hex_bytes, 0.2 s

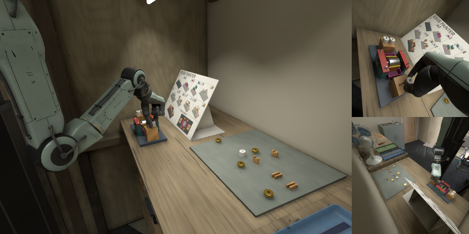R -127 351 847, -1 100 2, 45 -1 89, 10, tips 20 36 148, 21 75 150, 8 54 76, -13 52 68. Base. Camera 1277, -2 37 93, 100 7 0

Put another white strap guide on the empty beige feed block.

800800800800800800E867FE7E88037FF811802800800800800800800800800800
